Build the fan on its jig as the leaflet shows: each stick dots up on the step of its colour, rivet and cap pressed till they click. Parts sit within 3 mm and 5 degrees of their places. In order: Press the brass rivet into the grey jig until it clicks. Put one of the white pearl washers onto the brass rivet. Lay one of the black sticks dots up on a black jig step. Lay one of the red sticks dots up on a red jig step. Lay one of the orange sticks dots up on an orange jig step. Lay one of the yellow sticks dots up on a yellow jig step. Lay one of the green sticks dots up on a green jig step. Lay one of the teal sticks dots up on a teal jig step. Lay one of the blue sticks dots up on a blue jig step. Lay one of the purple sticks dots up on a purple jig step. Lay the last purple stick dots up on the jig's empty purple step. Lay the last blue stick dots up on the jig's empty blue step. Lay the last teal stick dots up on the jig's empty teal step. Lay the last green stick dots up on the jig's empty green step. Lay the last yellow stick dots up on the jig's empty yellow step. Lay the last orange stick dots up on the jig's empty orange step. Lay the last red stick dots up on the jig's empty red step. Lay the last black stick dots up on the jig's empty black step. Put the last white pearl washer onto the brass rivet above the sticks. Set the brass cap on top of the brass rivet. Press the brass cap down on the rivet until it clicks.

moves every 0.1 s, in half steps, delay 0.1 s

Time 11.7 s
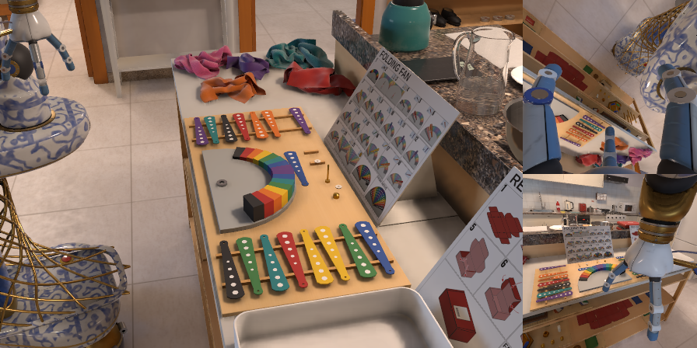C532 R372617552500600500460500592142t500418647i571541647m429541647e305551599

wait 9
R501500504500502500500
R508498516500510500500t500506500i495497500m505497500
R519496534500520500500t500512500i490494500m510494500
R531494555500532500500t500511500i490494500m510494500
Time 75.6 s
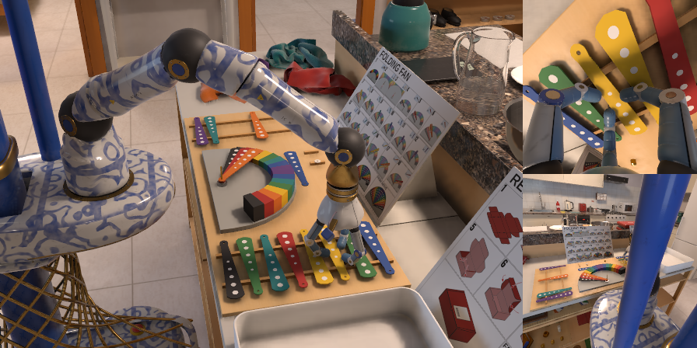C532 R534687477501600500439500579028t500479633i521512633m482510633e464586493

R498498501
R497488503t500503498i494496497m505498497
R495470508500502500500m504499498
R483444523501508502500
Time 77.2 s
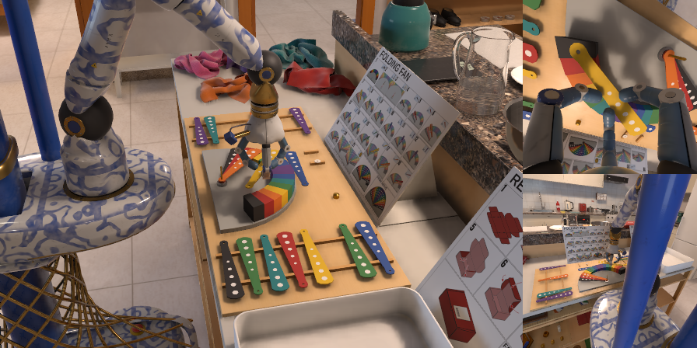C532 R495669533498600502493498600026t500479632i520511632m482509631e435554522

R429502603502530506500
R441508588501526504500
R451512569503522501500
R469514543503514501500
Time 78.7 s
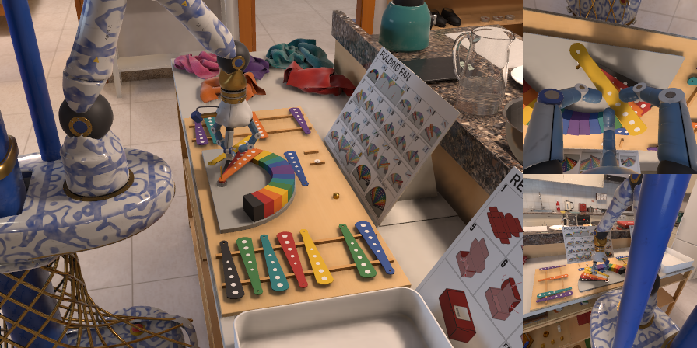C532 R479672558497600504519497598026t500479632i520511632m482509631e429551531

R523508498
R513510500
R504510500
R500508500
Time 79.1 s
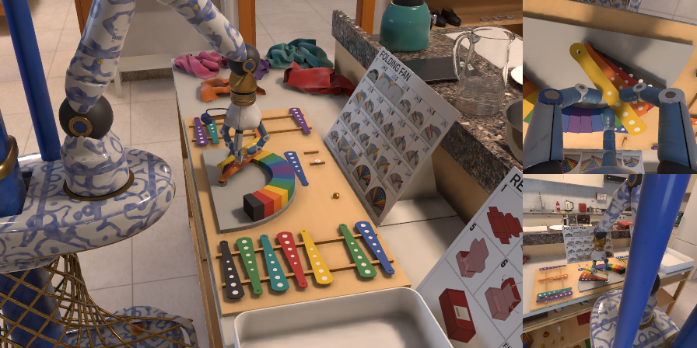C532 R483674557495600504519497598026t500479632i520511632m482509631e434553531

hold
R500502500
hold
R500500500498500501500
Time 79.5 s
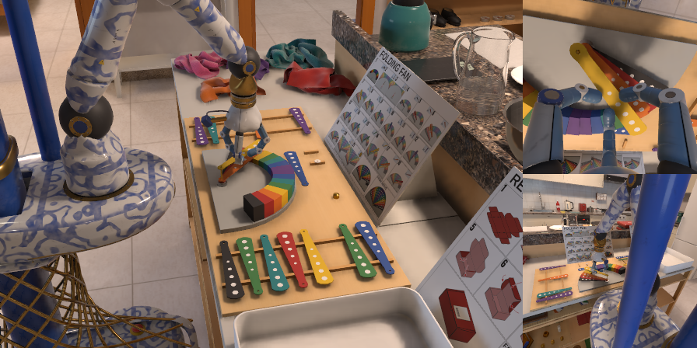C532 R483675557496600504519497598026t500479632i520511632m482509631e435554531

hold
hold
R500510500
R500522500
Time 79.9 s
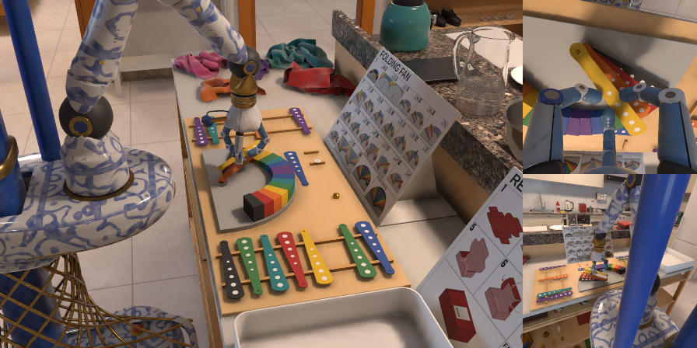C532 R483675557495600503519498598026t500479632i520511632m482509631e435554531

R500528500
R500528500
R500520500
R500512500
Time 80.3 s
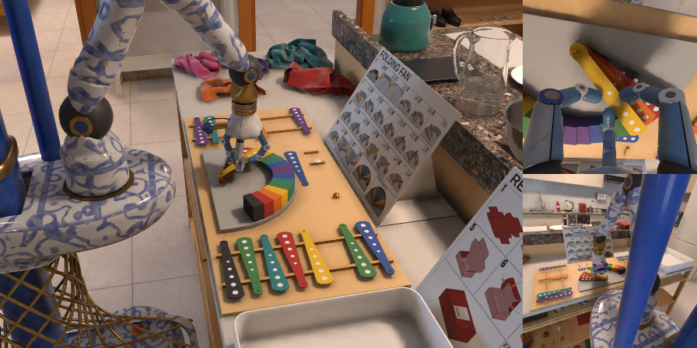C532 R483680558495600503519498598026t500479632i520511632m483509631e439556532

hold
hold
hold
R500500500t500501499i495498498m503500499
R500502500t500498500i499500499m499502500
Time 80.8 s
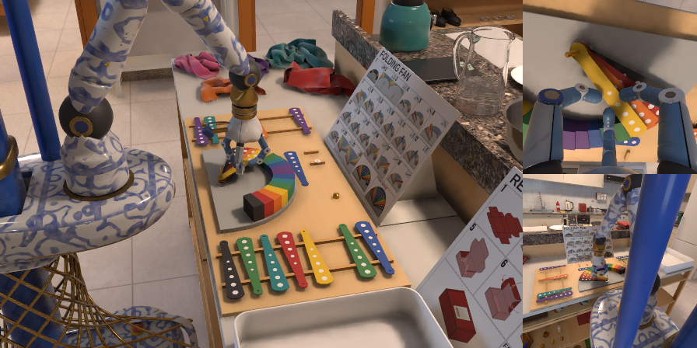C532 R483682558495600503519498598026t500479632i520511632m483509631e440556532

Rt500494501i503502500m495505501
Rt500493501i504503500m493505501
R501500497i504503501m493505502
R503498497i502502500m497502500
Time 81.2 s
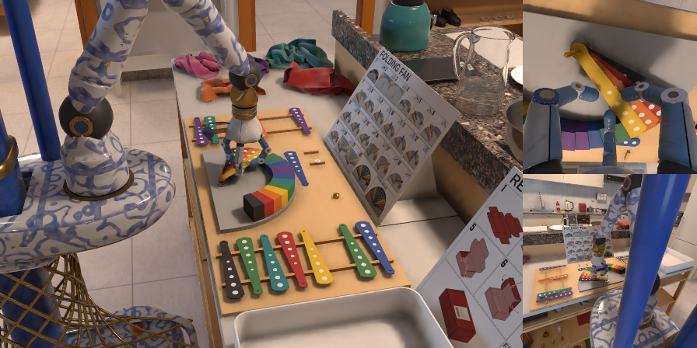C532 R484682557495600503519498598036t500474632i523513632m478513632e440557532

R502486495500498500500m499501500
R501470491500496500500
R501454468502492499500
R504446441501484497500
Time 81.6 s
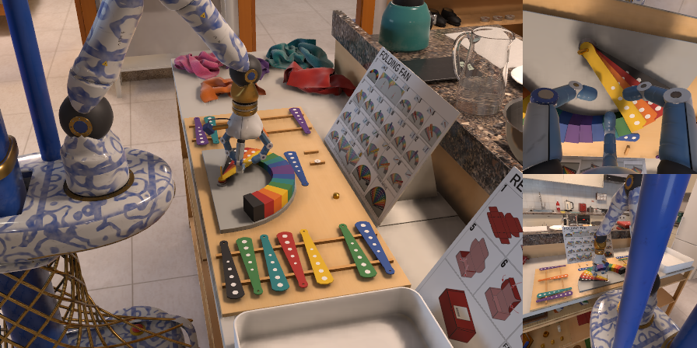C532 R484678555496600503516498599040t500472632i524514632m476514632e438555531

R507460410499474498500
R509480386499468498500
R510492372499466498500
R509498369499464498500
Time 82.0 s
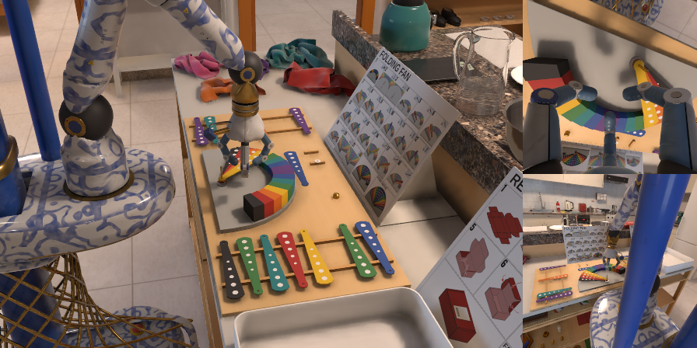C532 R486671534497600503496497600040t500472632i524514632m476514632e430552524

R511500368499464498500
R511500368497464497500
R511500368497464497500
R509502369497464497500
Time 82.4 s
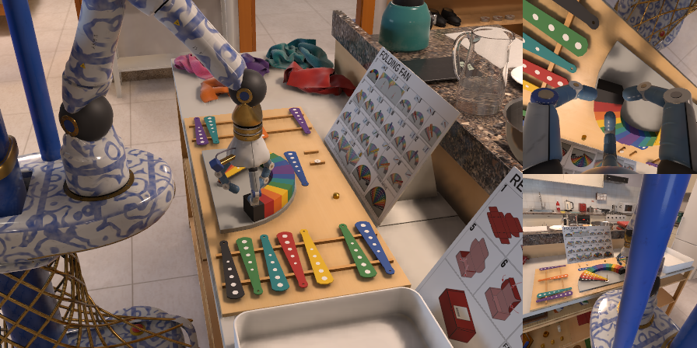C532 R488670505498600502469497595040t500472632i524514632m476514632e430553515

R510508371497466497500
R510518377497466497500
R510536394497472497500
R507546421497478497500
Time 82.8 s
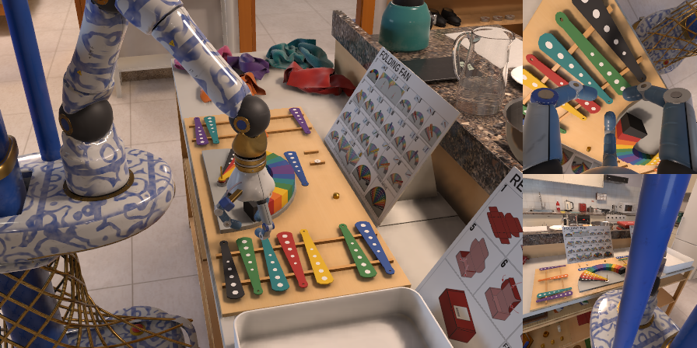C532 R491673478500600501445499584040t500472632i524514632m476514632e433557503

R504538454497486499500
R503524480
hold
R502504499499500498500
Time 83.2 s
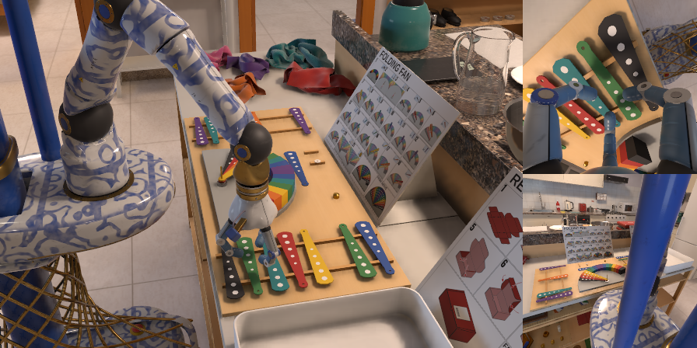C532 R492680468500600501439500579040t500472632i524514632m476514632e437562494

hold
R500500500
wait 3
R500510500
R501522497
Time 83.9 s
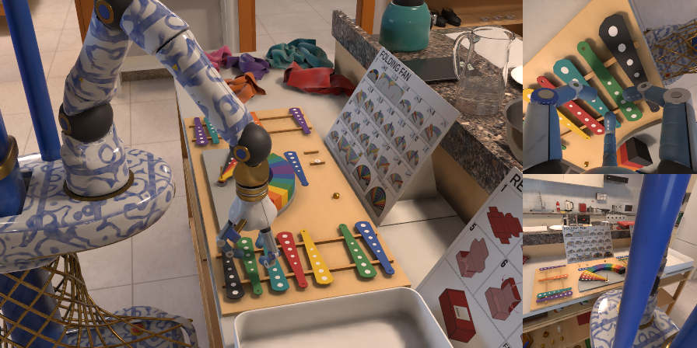C532 R492680468501600500439500579040t500472632i524514632m476514632e437562494

R501528497498500501500
R501526497
R500520500
R499512498
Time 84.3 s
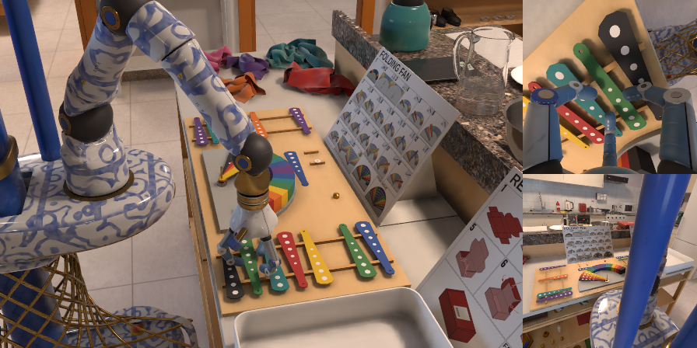C532 R492686468500600500439500579040t500472632i524514632m476514632e440565492

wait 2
R500500500
hold
Rt500503500i498498500m502499500
Rt500506500i496497500m504498500
hold
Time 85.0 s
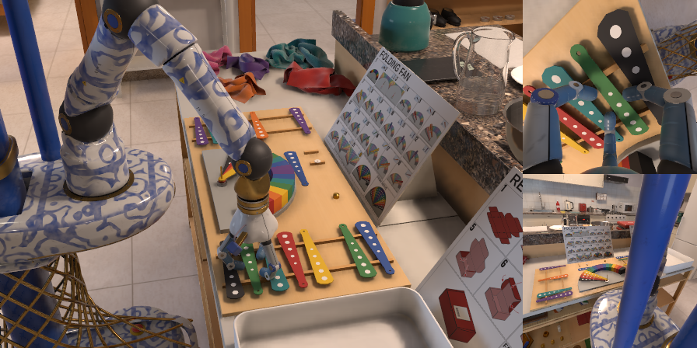C532 R492687468500600500439501579039t500473632i524514632m476514632e441566492

Ri496498500m504498500
Rt500502500i496498500m504497500
Rt500502500i501500500
Rt500503500i501500500m503498500
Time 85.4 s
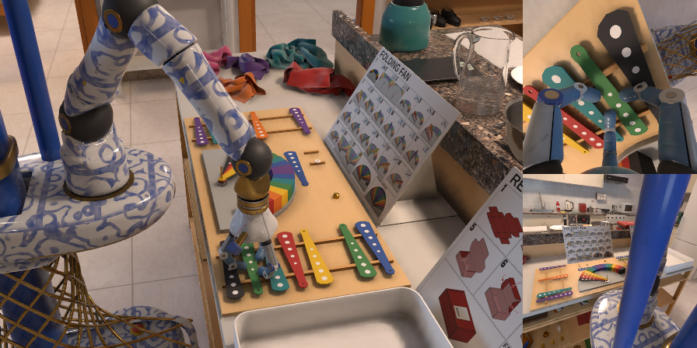C532 R492687468501600500439501579030t500478633i520512633m480511632e441566492

Rt500501498i495497497m504498498
R498498501t500501498
R500486504501502502500t500502499i493496498m504498498
R500468511501504502500
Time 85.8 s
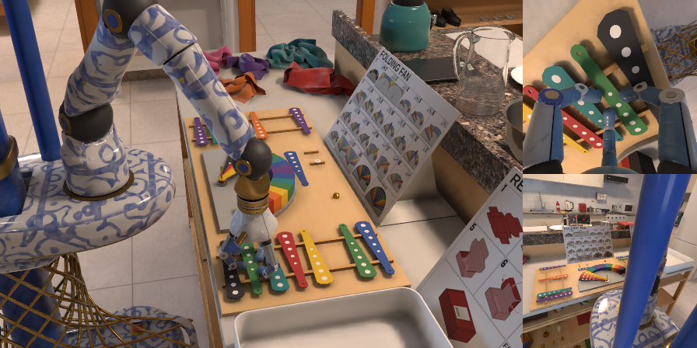C532 R492687468500600500439501579027t500479632i520511632m482509632e441565492

R497442531500510500500i494497497
R493424556500518500500
R489430581503526501500
R486450601503532503500i494497497
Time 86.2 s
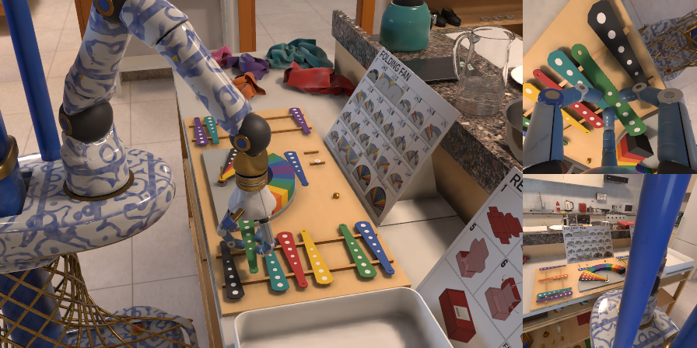C532 R491676475500600499445501584026t500479632i520511633m483508632e435559500

R484472619503538503500m504500498
R484490630503542503500
R485498632503544503500
R482500630503542503500
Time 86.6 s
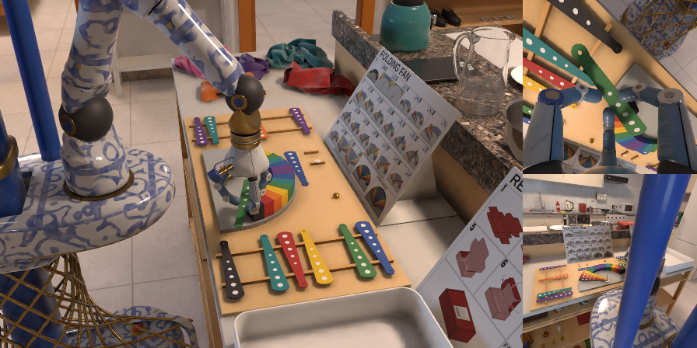C532 R488669500500600501471499596026t500479632i520511633m483508632e428552513

R483500632503542503500
R483500632501544504500
R483502632501544504500
R484502630503542503500
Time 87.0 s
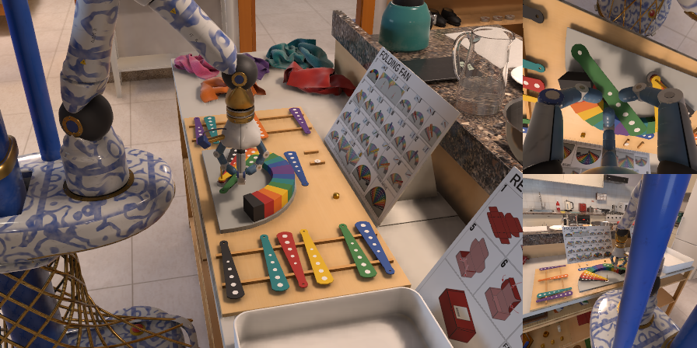C532 R484669528498600502503498600026t500480632i520511633m483508632e425550523

R486508616503538503500
R488512594503530503500
R493514556503518503500
R496512525503508501500
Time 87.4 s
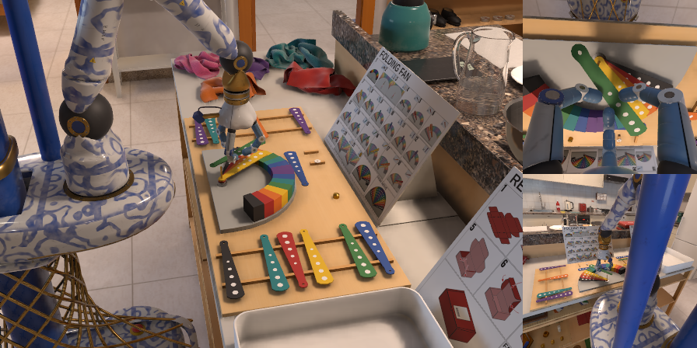C532 R480670553497600503530498595026t500480632i520511633m483508632e427551529

R499506509
hold
R500500500
hold
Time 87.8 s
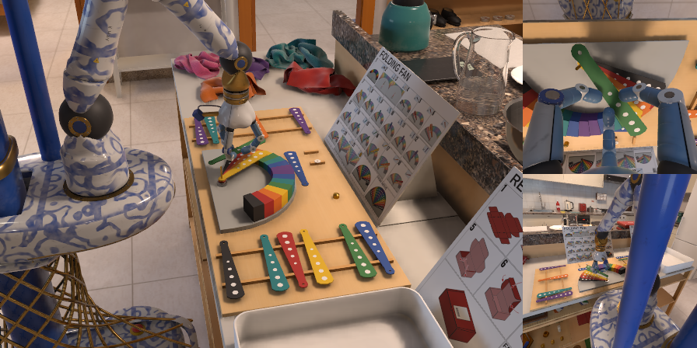C532 R480672557497600504534497594026t500480632i520511633m483508632e429551530

hold
hold
hold
R511500496
R523502494501500502500
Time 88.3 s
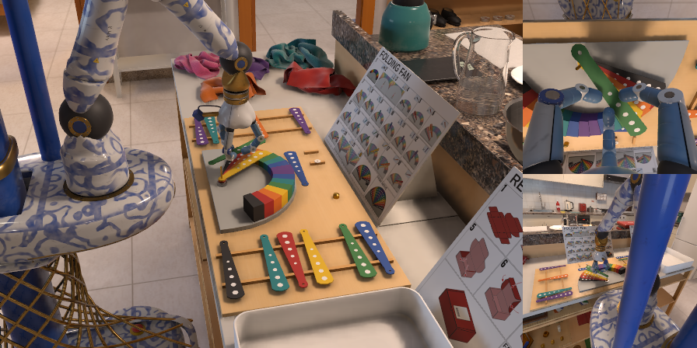C532 R480672556497600504534497594026t500480632i520511633m483508632e429551530

R525506493501498502500
R521508494501498502500
R512508498
R504508500
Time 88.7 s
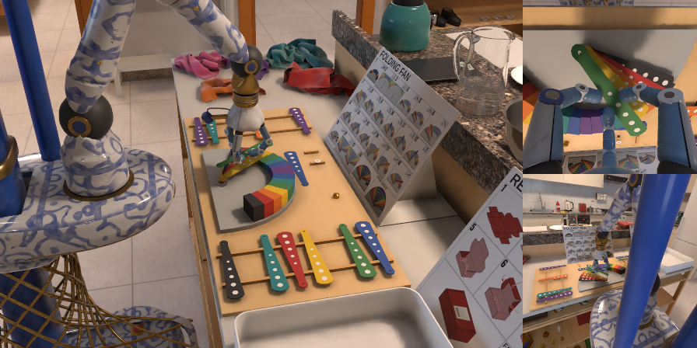C532 R485673555495600505533497594026t500480632i520511633m483508632e434553529

R500508500
R500506500
hold
hold
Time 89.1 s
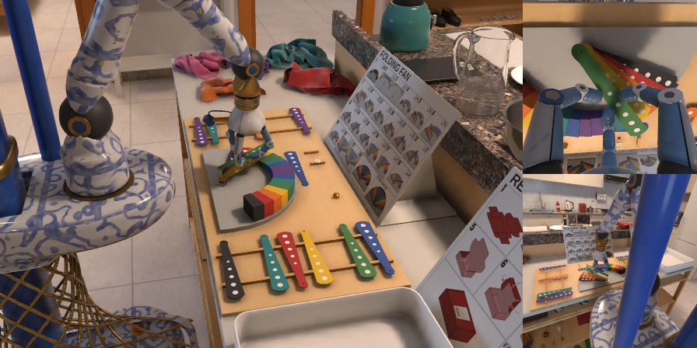C532 R485675555495600505533497594025t500480632i520511633m483508631e435554530

hold
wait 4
R500510500
R500520500
R500526500
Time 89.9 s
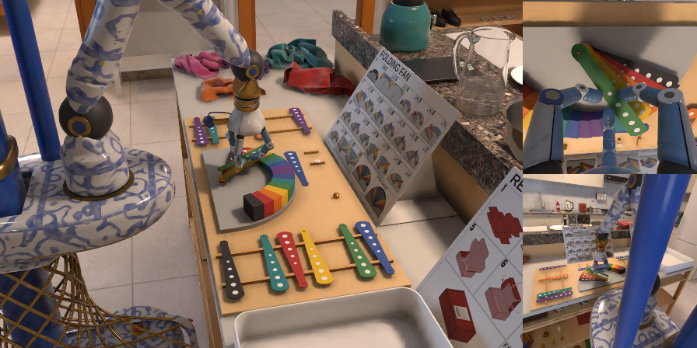C532 R485676555495600505533497594025t500480632i520511633m483508631e436554530

R500526500
R498520501
R500510500
hold
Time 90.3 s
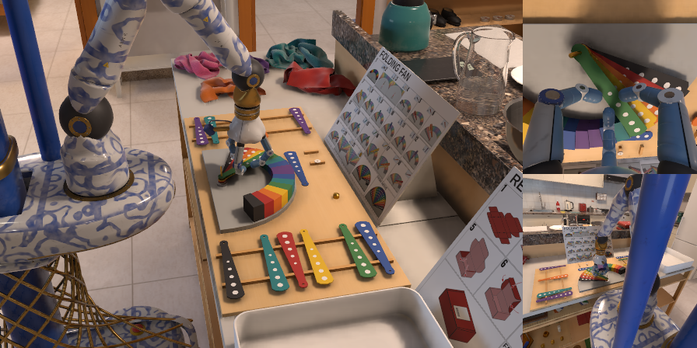C532 R485681555495600505533497594025t500480632i520511633m483508631e440556530

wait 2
R500502500t500501499i495497497m503500499
Rt500497500i499500498m499503500
Rt500494501i503502499m495505501
R499500498t500493501i504503500m493506502
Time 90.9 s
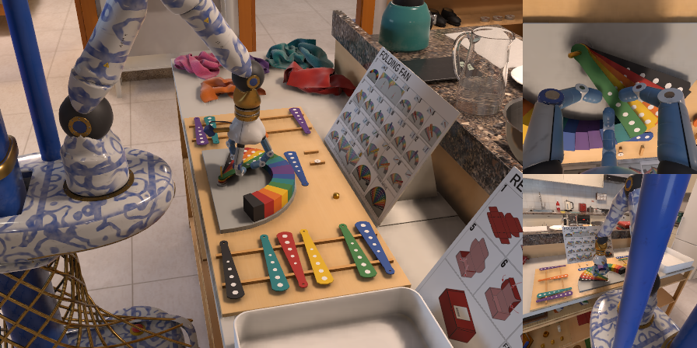C532 R485682555495600505533497594026t500479632i520511633m483508631e441557530

R501500497i505503500m493505501
R502498499m496502501
R501484502498498501500i501501500m499501500
R495468510500494500500
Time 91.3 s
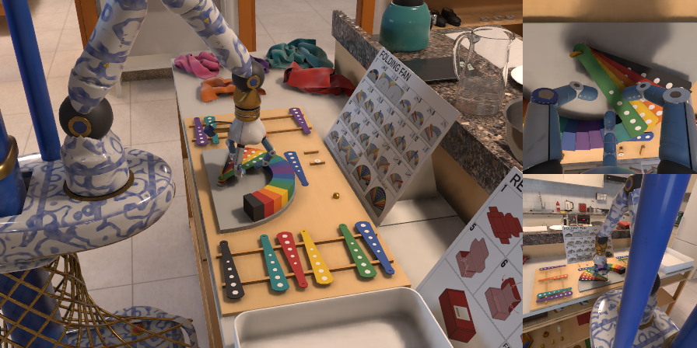C532 R485681555495600505533497594040t500473633i524514632m476514633e441557530

R484454538499482498500
R474448569499470496500
R465464601500456496500
R457486620500444496500
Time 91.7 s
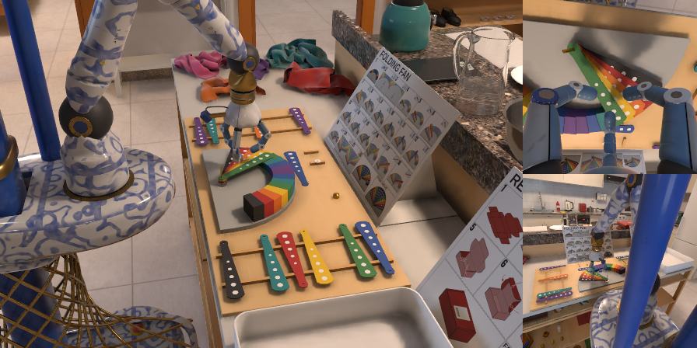C532 R482672563496600503520498598040t500472633i524514632m476514633e433553532

R454496630499440496500
R451500633499440498500
R451506631501440497500
R455514626500444496500
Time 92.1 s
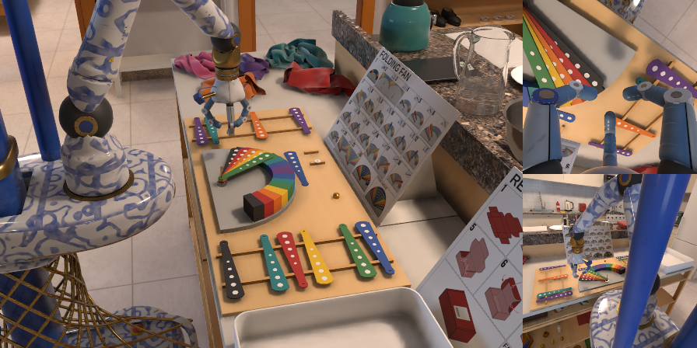C532 R472670591498600501476499597040t500472633i524514632m476514633e434555541

R460532611500450496500
R468548587501460497500
R481542552502476499500
R491526521502490499500
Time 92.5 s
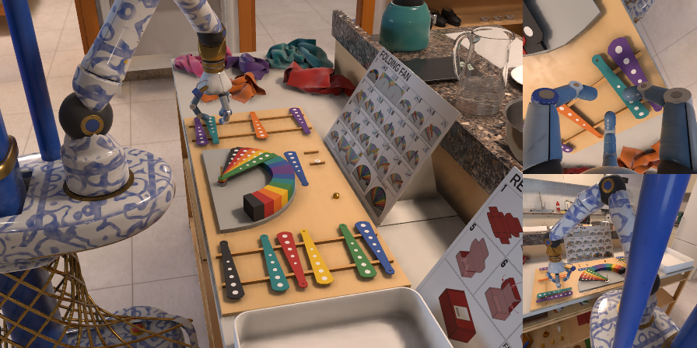C532 R463677615501600500442501582040t500472633i524514632m476514633e441562556

R498510505
hold
R502500499
hold
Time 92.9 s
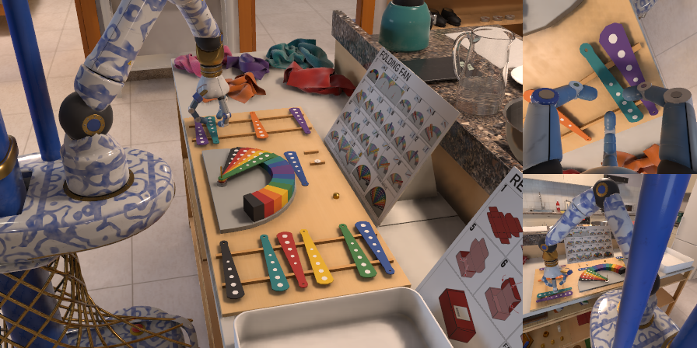C532 R461680618501600500438500579040t500472633i524514632m476514633e443565558

hold
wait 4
R501498497
hold
hold
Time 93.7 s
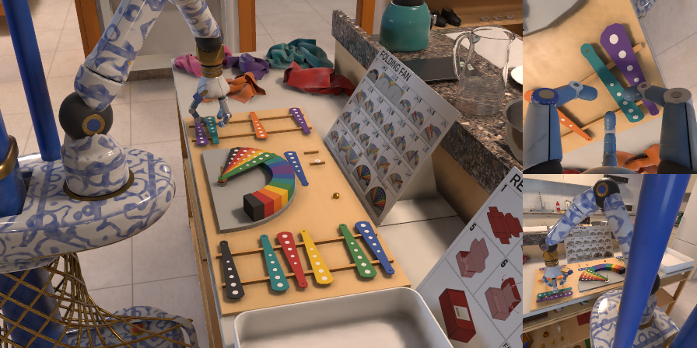C532 R462680618501600501439500579040t500472633i524514632m476514633e443564558

hold
R498512501
R498524501
R498528501
R498526501501502502500
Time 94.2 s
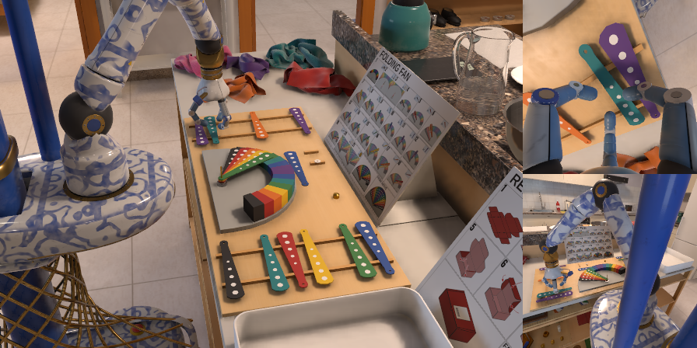C532 R461683618501600500438500579040t500472633i524514632m476514633e444565559

R500518500
R500510500
R500504500
R500502500
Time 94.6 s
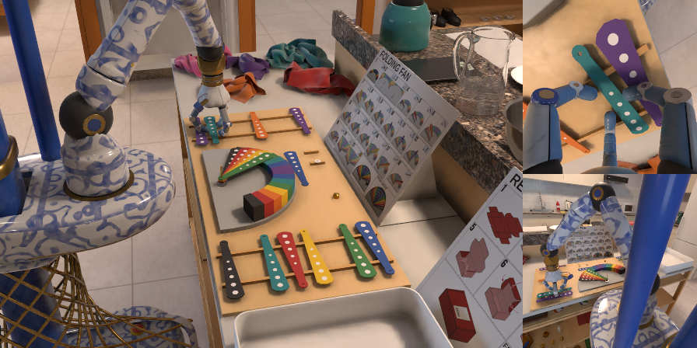C532 R461687618500600501439499579040t500472633i524514632m476514633e445568561

hold
Ri501500501
Rt500504500i499499501m503498500
Rt500506500i497498501m505497500
Ri497498501
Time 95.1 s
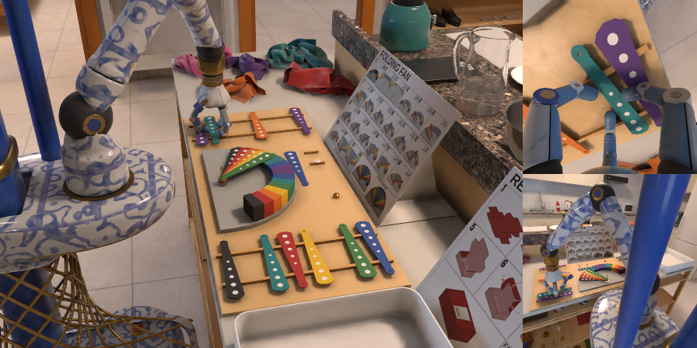C532 R461687618500600501439499579037t500474633i523513632m477513633e445568561

Rt500504500i496498501m505497500
Ri496498501
Rt500503499i501500500
Rt500500498i497498498m503498498
Rt500501498i495497497m505498497
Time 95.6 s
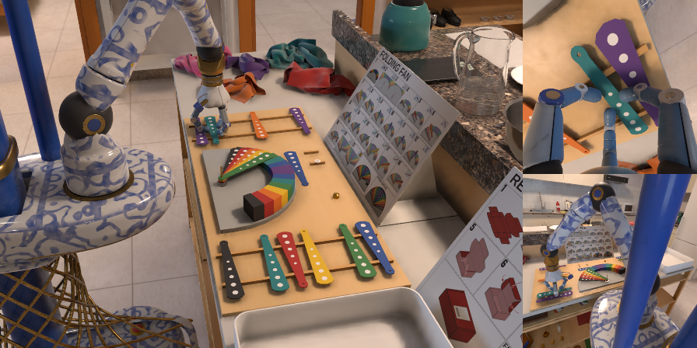C532 R461687618500600501439499579028t500479633i520512633m482510633e445568561

R499498498t500502498i494496497m505497497
R500484496500502500500m505498498
R504464488500506500500
R510436464500518500500
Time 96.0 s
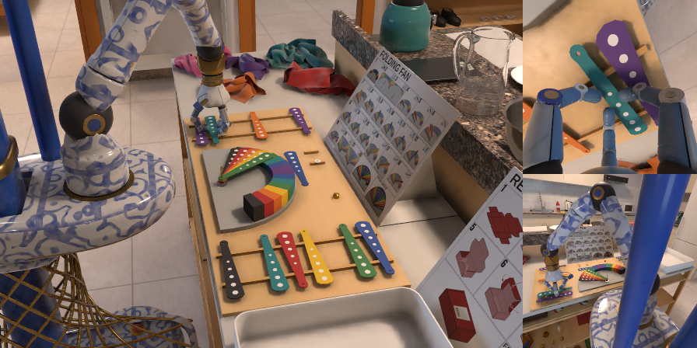C532 R461686618500600501440499580026t500479632i520511632m483508632e445567560

R519418437501532502500
R529430410501546502500
R534456391501558504500
R540478377501566504500
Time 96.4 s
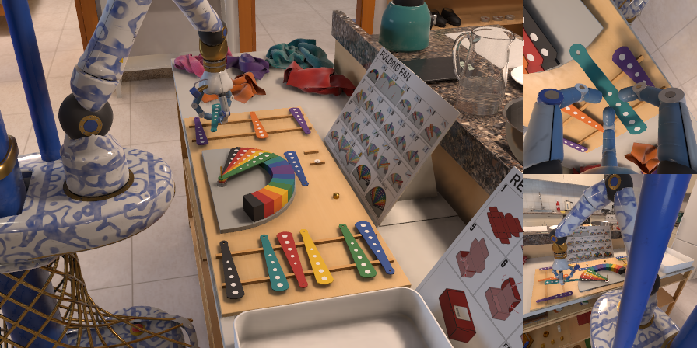C532 R465671605500600502459498591025t500479632i520510632m483508632e436557547

R540494368500570504500
R542500365500572504500
R541500370500570504500
R536506380500562504500
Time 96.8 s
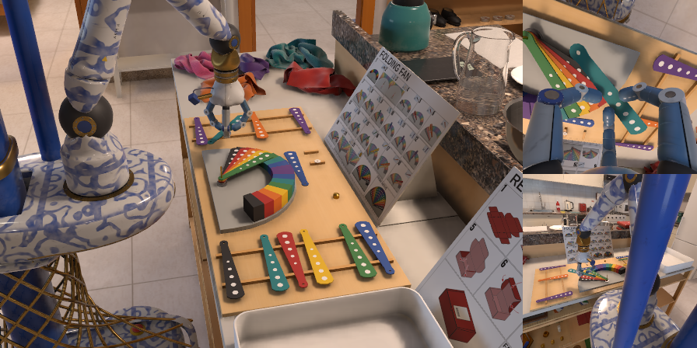C532 R475669577498600504510496599025t500479632i521510632m484508632e429552536

R531512399500552504500
R519512437499532503500
R509512471498516501500
hold
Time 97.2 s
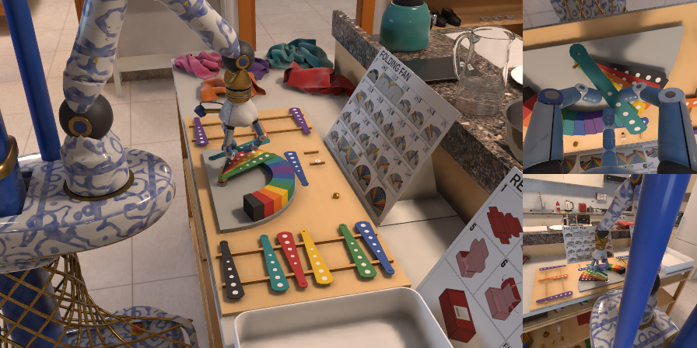C532 R481671556497600506546496589025t500479632i520510632m484507632e429551530

hold
hold
R500500500
hold
